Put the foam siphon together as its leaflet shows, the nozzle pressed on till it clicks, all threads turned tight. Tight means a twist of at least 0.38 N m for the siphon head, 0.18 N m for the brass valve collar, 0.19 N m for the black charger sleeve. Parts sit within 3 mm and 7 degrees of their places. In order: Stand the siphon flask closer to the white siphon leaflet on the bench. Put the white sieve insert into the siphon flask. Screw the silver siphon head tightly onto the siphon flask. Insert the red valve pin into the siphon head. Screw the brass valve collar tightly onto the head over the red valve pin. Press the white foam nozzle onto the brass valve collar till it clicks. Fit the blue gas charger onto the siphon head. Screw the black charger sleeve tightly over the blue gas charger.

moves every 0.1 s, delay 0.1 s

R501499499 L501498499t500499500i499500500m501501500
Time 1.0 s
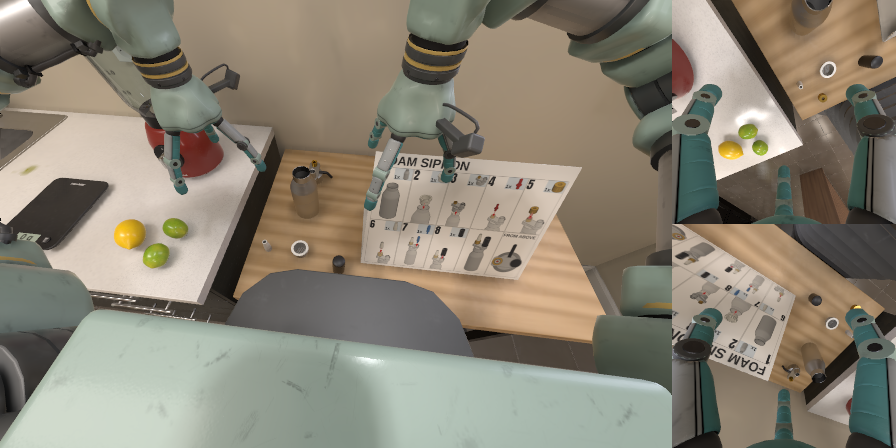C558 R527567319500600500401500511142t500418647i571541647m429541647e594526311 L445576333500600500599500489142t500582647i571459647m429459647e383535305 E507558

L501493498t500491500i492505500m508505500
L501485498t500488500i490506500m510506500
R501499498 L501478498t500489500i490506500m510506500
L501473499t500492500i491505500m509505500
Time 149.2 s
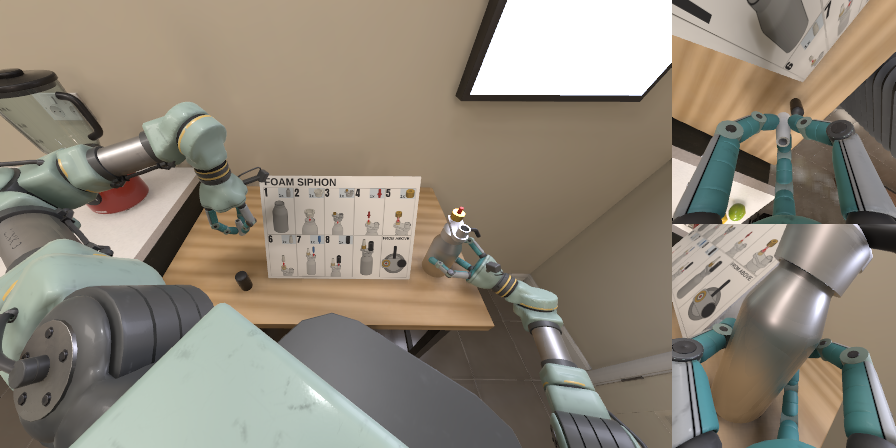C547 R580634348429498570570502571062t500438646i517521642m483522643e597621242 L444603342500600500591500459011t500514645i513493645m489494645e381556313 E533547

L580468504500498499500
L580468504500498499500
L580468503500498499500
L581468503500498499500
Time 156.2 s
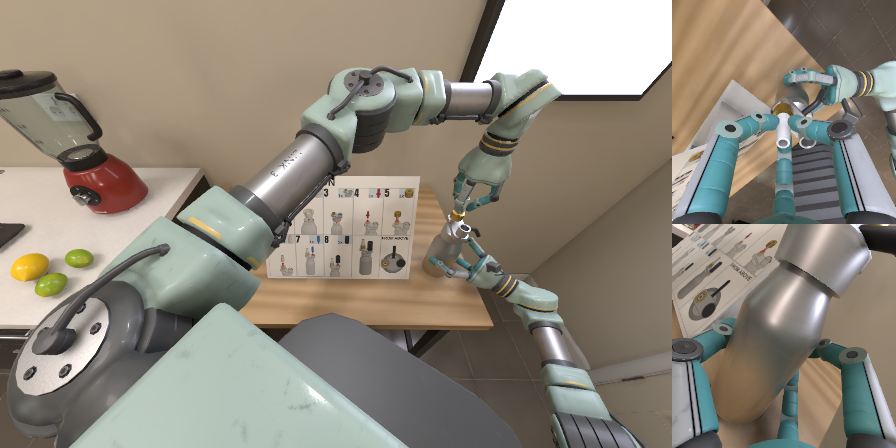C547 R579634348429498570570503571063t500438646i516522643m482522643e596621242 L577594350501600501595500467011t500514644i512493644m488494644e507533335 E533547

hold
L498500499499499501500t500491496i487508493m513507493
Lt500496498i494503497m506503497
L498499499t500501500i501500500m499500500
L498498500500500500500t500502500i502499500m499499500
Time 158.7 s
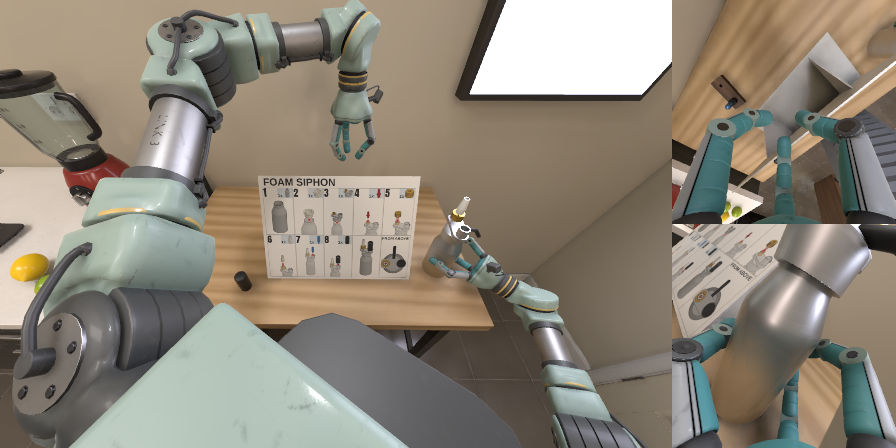C547 R579634348429498570570502571062t500437646i516521643m482522643e597621241 L506578385500600499595500468031t500523647i520488646m479488646e448522347 E533547

L433541529
L435544528
L438549526
L441552524
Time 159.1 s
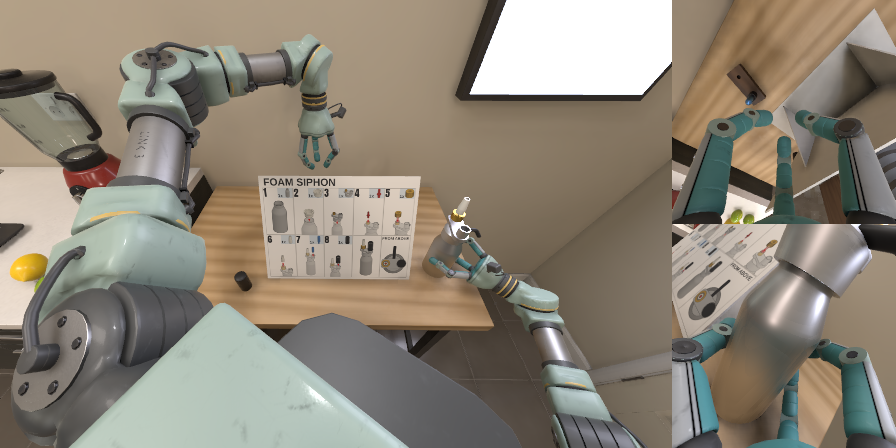C547 R579634348429498570570502571062t500437646i516521643m482522643e597621241 L485592394500600499595500468031t500523647i520488646m479488646e434530347 E533547

L447555521
L455554518
L466551513
L476546508
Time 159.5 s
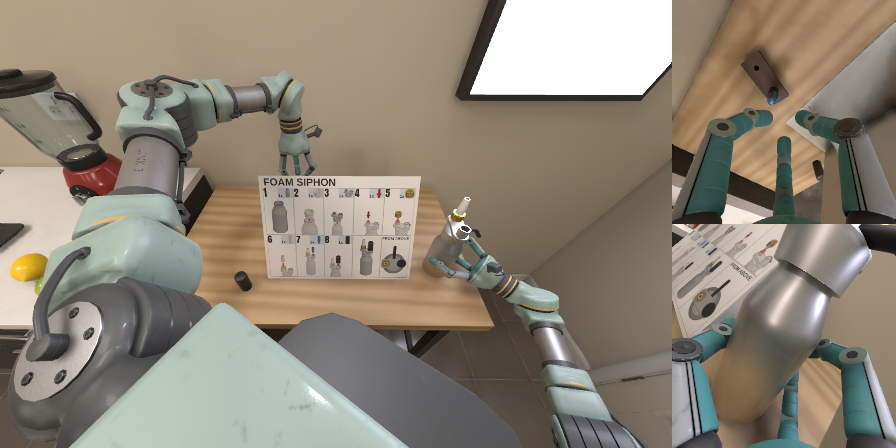C547 R579634348429498570570502571062t500437646i516521643m482522643e597621241 L468609402500600499595500468031t500523647i520488646m479488646e425540347 E533547

L485537504
L492529501
L497517500
L499508499
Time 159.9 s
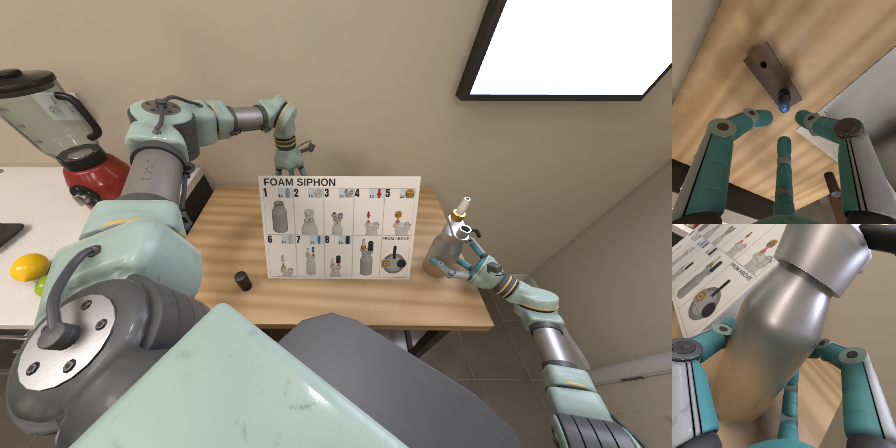C547 R579634348429498570570502571062t500437646i516521643m482522643e597621241 L463622404500600499595500468031t500523647i520488646m479488646e424548347 E533547

hold
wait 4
L501498498
L502498497
hold
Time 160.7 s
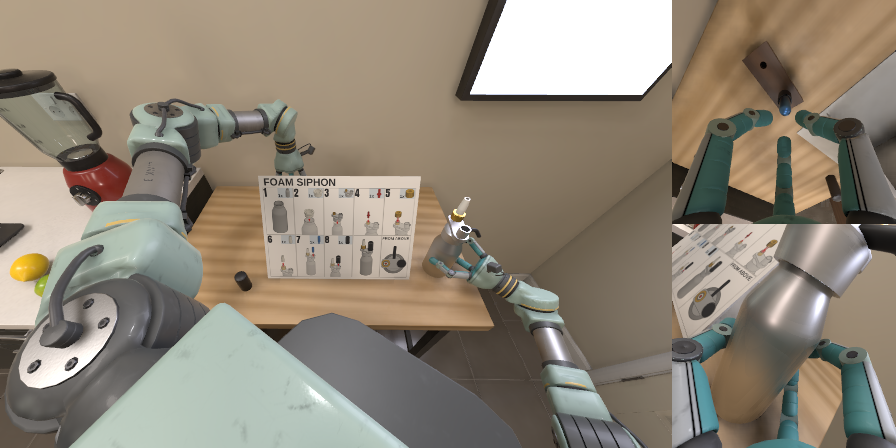C547 R579634348429498570570502571062t500437646i516521643m482522643e597621241 L463623404500600499595500468031t500523647i520488646m479488646e424548347 E533547

L502498498
hold
hold
L501507499
L501515499
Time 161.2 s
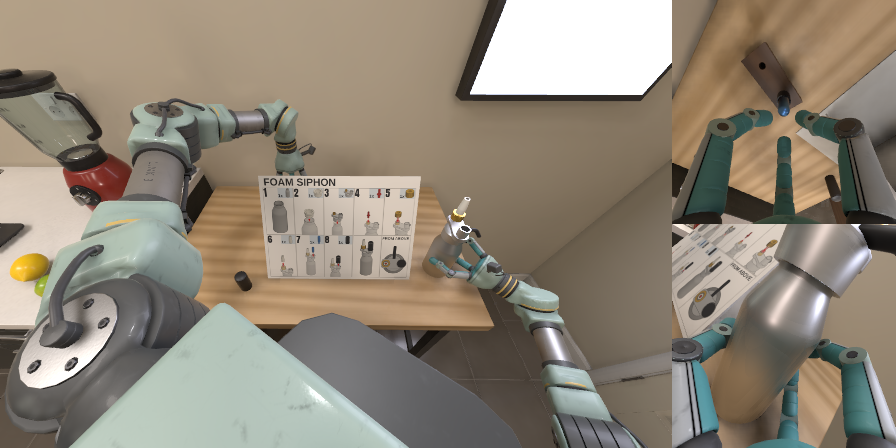C547 R579634348429498570570502571062t500437646i516521643m482522643e597621241 L464624403500600499595500468031t500523647i520488646m479488646e424548347 E533547

L501523499
L501525500
L501523500
L501519500501500500500
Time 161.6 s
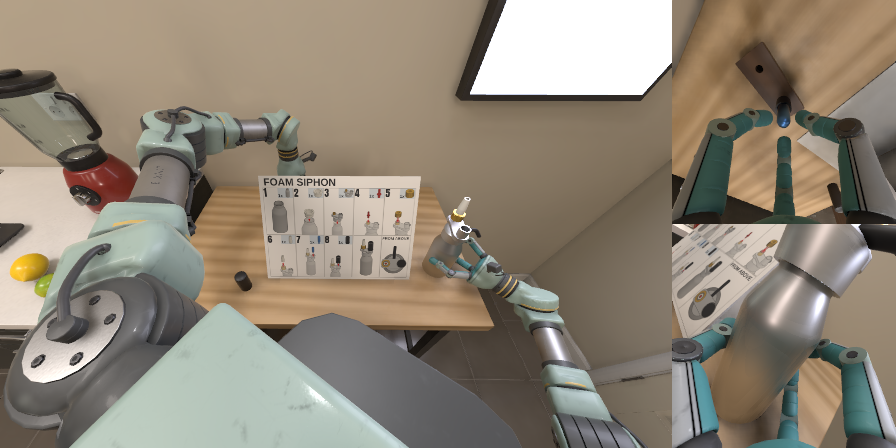C547 R579634348429498570570502571062t500437646i516521643m482522643e597621241 L464630404500600499595500468031t500523647i520488646m479488646e425551348 E533547

L501512499
hold
hold
hold
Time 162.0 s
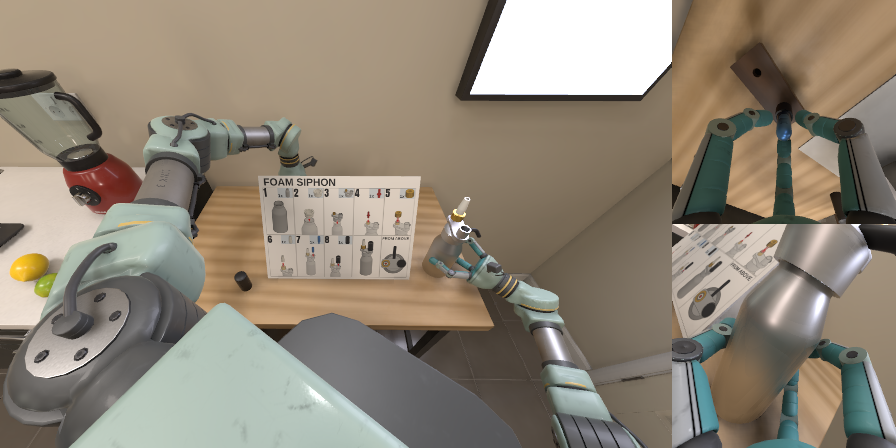C547 R579634348429498570570502571062t500437646i516521643m482522643e597621241 L464635404500600500595500468031t500523647i520488646m479488646e426554348 E533547

hold
L500500498t500491500i494504500m507504500
L499501498t500497500i499501500m502501500
R499501499 Lt500494498i493504498m507504498
Lt500495500i496502500m504502500
R499502499 Lt500496500
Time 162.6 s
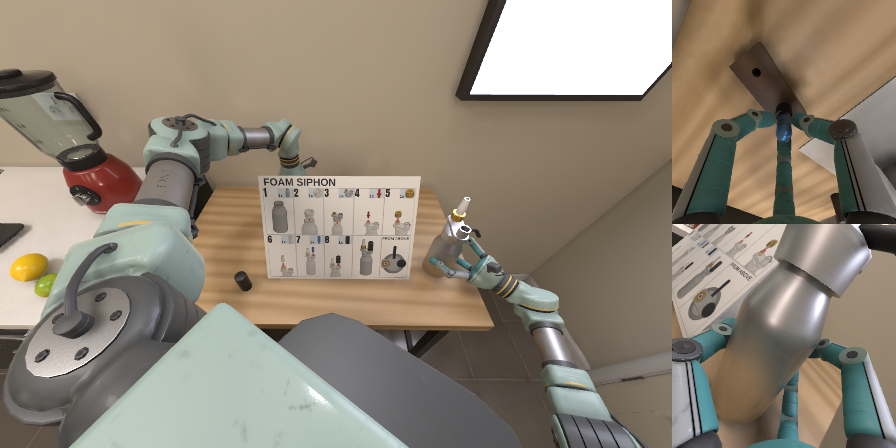C547 R579634348429498570570502571062t500437646i516521643m482522643e597621241 L464636404500600500595500468020t500518646i516491646m484491646e426554348 E533547

R499503499 L501497499t500497501i498501501m502501501
L501488499t500501500i496502500m504502500
L501476499t500496498i495503497m505503497
L502458498500499500500t500491496i489506494m511506494
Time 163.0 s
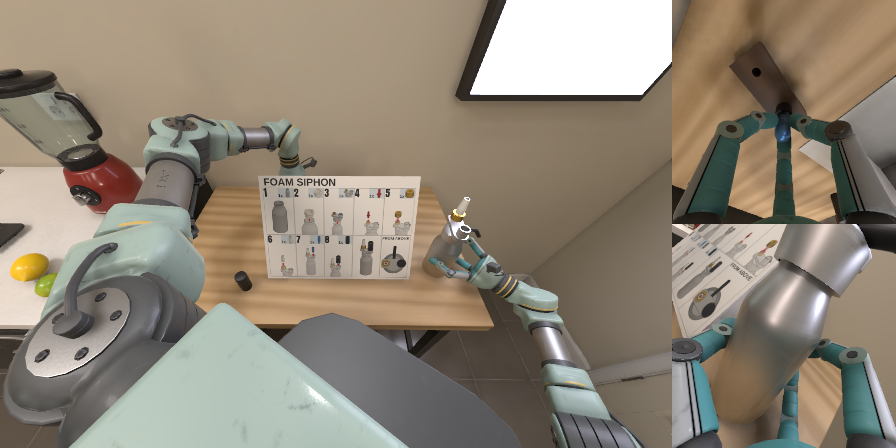C547 R579634348429498570570502571062t500437646i516521643m482522643e597621242 L464634404500600500595500468015t500516647i514492647m486492647e426553348 E533547

L504442496t500486493i485508490m515508490
L512430491500497500500m514508491
L521423486500496500500
L531422481500495500500i486509492
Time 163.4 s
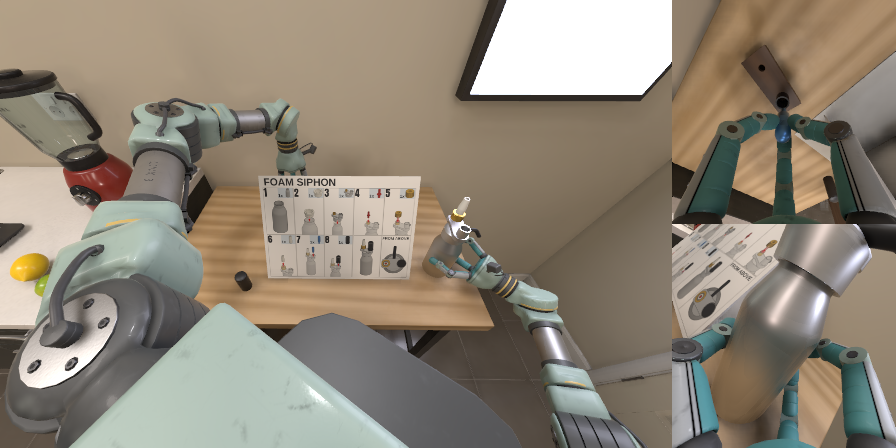C547 R579634348429498570570502571062t500437646i516521643m482522643e597621242 L466617403500600500595500470012t500513646i513493645m488493645e424544347 E533547

L538424476500494500500
L544428473500493500500
L548432470499492500500
L552435468499492500500
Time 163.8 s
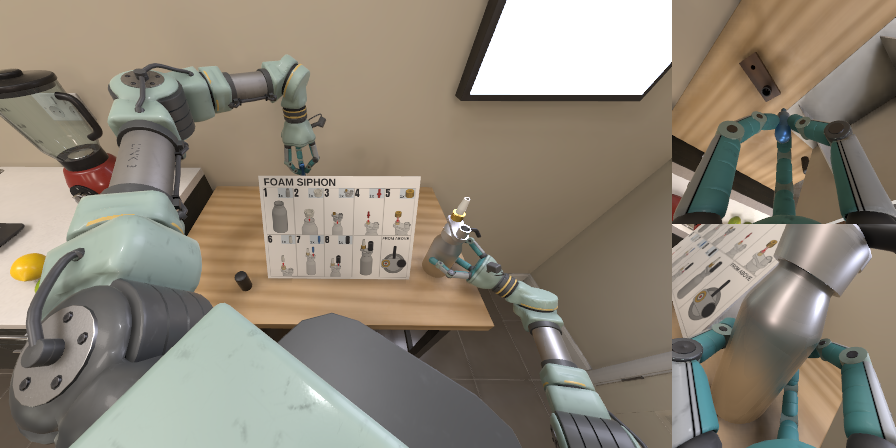C547 R579634348429498570570502571062t500437646i516521643m482522643e597621242 L476596397500600500597500475012t500513646i513493646m488493645e426535346 E533547

L554439466500492500500
L558444464500492500500
L561450462500491500500
L566459459500491500500
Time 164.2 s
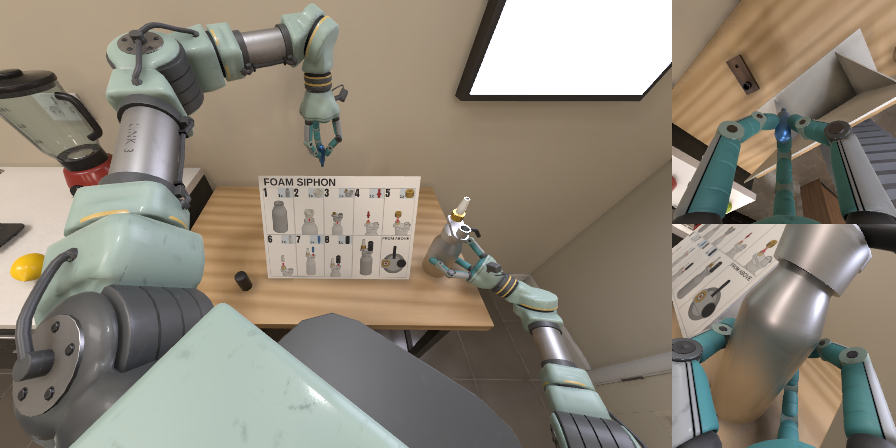C547 R579634348429498570570502571062t500437646i516521643m482522643e597621242 L493576387500600500599500484012t500513646i513493646m488493645e435524346 E533547

L569468457500491500500
L572477455499491500500
L574485455499491500500
R499503499 L574492455500492500500
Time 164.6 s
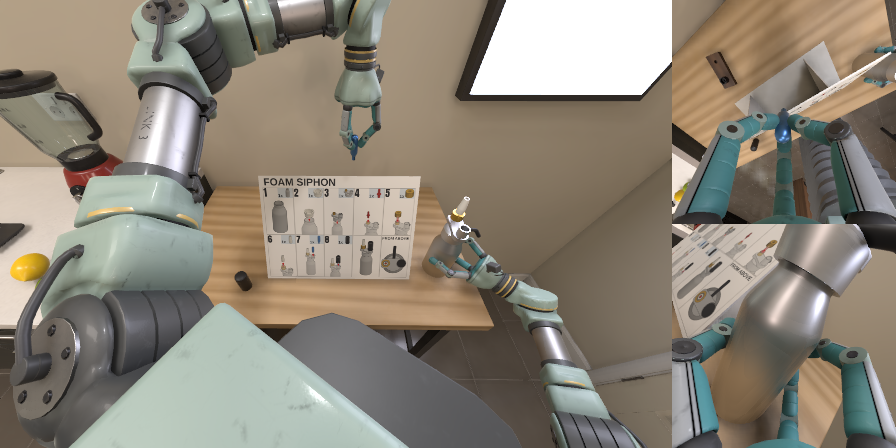C547 R579634348429498570570502571062t500437646i516521643m482522643e597621242 L517564372500600500600500495012t500513646i513493646m488493645e455515345 E533547

L575497454500492500500
L575500454500492500500
L574504454500492499500
L574509455500492499500
